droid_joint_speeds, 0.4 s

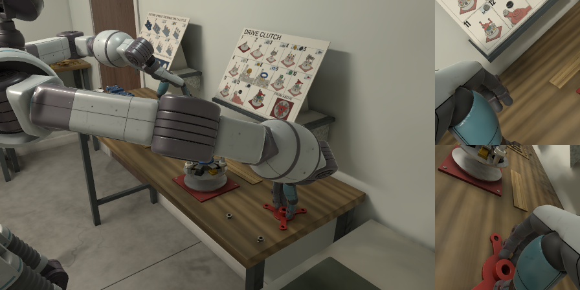R joints -58 113 52 75 145 -56 -89, 690 -528 27, 0 0 -100, 33 95 0, 32, tips 21 26 153, 33 79 154, 9 78 154. L joints 109 45 -86 124 57 -78 67, 640 50 207, -1 1 -100, -97 26 1, 63, tips 21 -16 153, 33 -100 155, 9 -100 155. Torso joints 492. Base. Camera -63 -1185 702, 54 73 -42, 80 -60 0

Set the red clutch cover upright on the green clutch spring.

[0.01, 0.00, 0.00, 0.01, -0.01, -0.01, 0.01, 0.90, 0.002, 0.045, -0.011, -0.004, -0.030, -0.008, -0.002, -0.024, -0.010, 0.00, 0.00, 0.00, 0.00, 0.00, 0.00, 0.00, 0.46, 0.000, 0.000, 0.000, 0.000, 0.000, 0.000, 0.000, 0.000, 0.000, 0.000, 0.000, 0.000, 0.000]
